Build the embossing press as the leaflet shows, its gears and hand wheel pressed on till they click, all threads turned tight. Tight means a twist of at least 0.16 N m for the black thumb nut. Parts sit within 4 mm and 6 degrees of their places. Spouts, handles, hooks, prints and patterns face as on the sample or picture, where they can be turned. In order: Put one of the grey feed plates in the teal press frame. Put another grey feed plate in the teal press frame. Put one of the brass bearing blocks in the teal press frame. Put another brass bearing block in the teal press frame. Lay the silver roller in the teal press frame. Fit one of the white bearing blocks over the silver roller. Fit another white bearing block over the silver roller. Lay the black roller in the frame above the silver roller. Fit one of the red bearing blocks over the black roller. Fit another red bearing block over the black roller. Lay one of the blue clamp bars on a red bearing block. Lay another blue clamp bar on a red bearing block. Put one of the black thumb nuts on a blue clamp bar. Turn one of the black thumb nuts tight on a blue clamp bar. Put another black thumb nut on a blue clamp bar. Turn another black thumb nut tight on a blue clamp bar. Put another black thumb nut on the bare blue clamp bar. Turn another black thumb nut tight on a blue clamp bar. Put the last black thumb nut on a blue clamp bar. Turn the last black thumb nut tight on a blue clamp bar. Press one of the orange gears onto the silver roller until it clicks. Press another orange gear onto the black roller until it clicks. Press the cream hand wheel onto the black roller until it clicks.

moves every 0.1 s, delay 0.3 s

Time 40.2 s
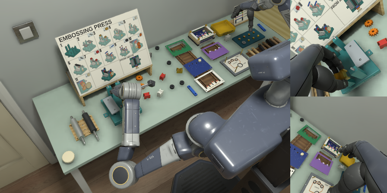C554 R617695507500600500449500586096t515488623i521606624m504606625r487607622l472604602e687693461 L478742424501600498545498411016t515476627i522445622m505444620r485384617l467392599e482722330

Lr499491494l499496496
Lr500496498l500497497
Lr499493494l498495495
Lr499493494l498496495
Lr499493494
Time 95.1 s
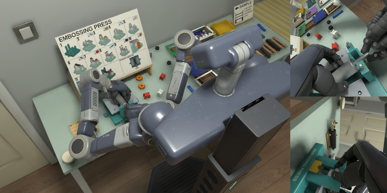C554 R481753418458557570414500448000t515536624i516556626m506544566r490541559l479541553e545689464 L471757436505599490413500450037t515480624i524428625m507428625r490459561l478460554e443724357

R502501500 L501493499r500500502l500500502
R502502500 L502489499r500500502
R501505500 L502485500l500500501
R501508500 L501481500r500501501
R502511499 L501478499r500501501e495487503
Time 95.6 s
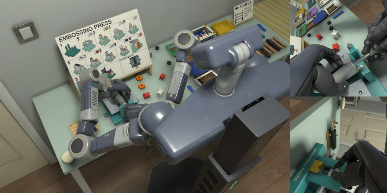C554 R481753418458557570414500448000t515536624i516556626m506544566r490541559l479541553e545689464 L471755436505599491413500450037t515480624i524428625m506427625r490459564l479461559e443723357

R502512499 L502477499e495486503
R502513500 L501479500e496488504
R502512500 L501483500
R502511500 L501487500
R501509500 L502492500
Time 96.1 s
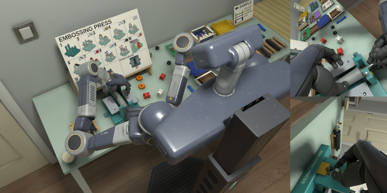C554 R481759418458557570414500448000t515536624i516556626m506544566r490541559l479541553e544693463 L471744436505599491413500450037t515480624i524428625m506427625r490460566l479461559e441718358

R501506500
R501503499
R501501499 L501499499
hold
R502499500
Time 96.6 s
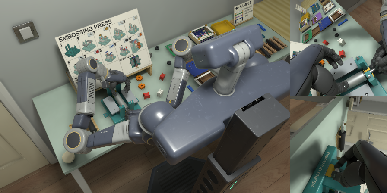C554 R481764419458557570414500448000t515536624i516556626m506544566r490541559l479541553e544697463 L471739436505599491413500450037t515480624i524428625m506427625r490460566l479461559e440715359

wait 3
L502499500
hold
L502500500
L502500500
hold
hold
Rt500504499i500496499 L501496500500498500500
Rt500501500i500499500 L500493499500496500500
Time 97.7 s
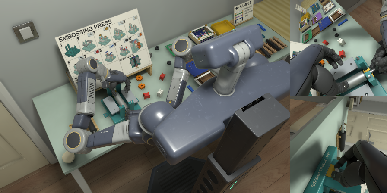C554 R481764418457557570414500448000t515536624i516556626m506544566r490541559l479541553e544697463 L471739436505599490413500450037t515480624i524428625m506427625r490460566l479461559e440715359

Rt500498500i500501500 L497491497501492500500
Rt500497500i500502500 L494491496501486501500
R503499497t500496500i500504500 L491491494501479501500
R505499493t500493500i499509499m500500502r500500502l500499501e496499495 L489492493501475501500e502498472
R508500488t500496500i499507499m500498504r500499503l500499504 L488494492501472501500
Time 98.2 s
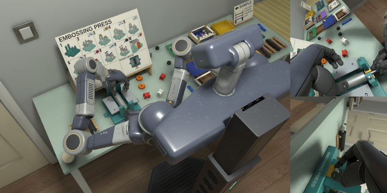C554 R481764419457557570414500448001t515535625i516557626m506544566r490541559l479541553e544697463 L470737435506599492418500442037t515480624i524428625m506427625r490460566l479461559e440714358

R510500485m500498504r500498503 L487495492501470502500
R508500489i500501500m500499504r500499503l500499504 L487495492501470502500
Rl501499503 L487495492500470501500e506496475
Ri500499500m500500502r500500502l500500502 L487495493500470501500e505493478
Rm500501502 L487496493500470502500e505493481
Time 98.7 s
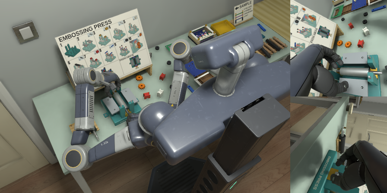C554 R484764413457557570414500448010t515529625i515565625m506542570r490539562l478540557e542698460 L463733432506600497458500409037t515480624i524428625m506427625r490460566l479461559e442714343

Rr500501501l500500501 L487496492500470502500e504492485
Rr500501501 L487495492500470502500e502490489
Rm500501501r500501501 L487495492500470502500e500488494
L487495493499469502500e496486498
Rr500500501 L488496493499470501500e495485502
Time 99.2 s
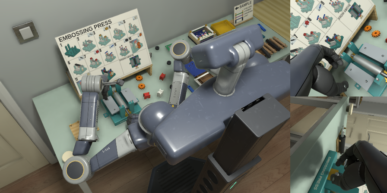C554 R485764413457557570414500448010t515529625i515565626m507543573r490540565l478539559e542699459 L455731428504600500514500401037t515480624i524428625m506427625r490460566l479461559e445711331

L489496494499471501500
L490496494499475501500
L492496495499480501500
L495497497499486501500
L497498498499491501500
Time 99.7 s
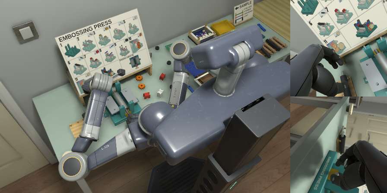C554 R485764413458557570414500448010t515529625i515565625m507544574r490540566l478539560e542699459 L447729424501600501564500424037t515480624i524428625m506427625r490460566l479461559e443704331

hold
L501499499500499500500
hold
hold
hold
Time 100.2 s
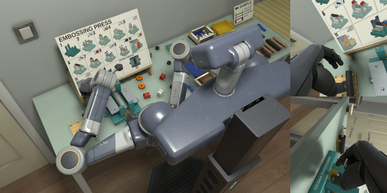C554 R485764413458557570414500448010t515529625i515565625m507544574r490540566l478539560e542699459 L444728423500600500578500437037t515480624i524428625m506427625r490460566l479461559e441700335

Rt500496501i500506502m499500505
Rt500483502i501519502m499503521
Rt500470500i504530500m498525542
Rt500466497i507532497m499549544
Rt500475496i506522496m501556526
Ri505510498m502535507
Rt500495499i502503499m502518499
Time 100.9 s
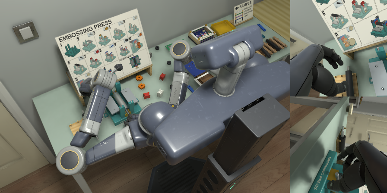C554 R485764413458557570414500448052t515506626i518590627m504556610r490540566l478539560e542699459 L444728423500600500578500437037t515480624i524428625m506427625r490460566l479461559e441700335

Rm501507500
hold
hold
hold
hold
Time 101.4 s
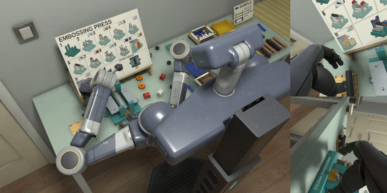C554 R485764413458557570414500448096t515487623i524606624m507607626r490540566l478539560e542699459 L444728423500600500578500437037t515480624i524428625m506427625r490460566l479461559e441700335

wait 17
Re503507502
Re511524508
Re517536510
R501500500e520541509
Re521541505
Re523541501
Re524540498
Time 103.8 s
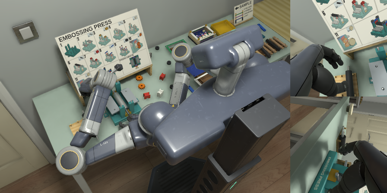C554 R485764413458557570414500449096t515487623i524606624m507607626r490540566l478539560e546708462 L444728423500600500578500437037t515480624i524428625m506427625r490460566l479461559e441700334

Re524540494
Re524538491
R501499500e525536487
Re525535483
Re525534480
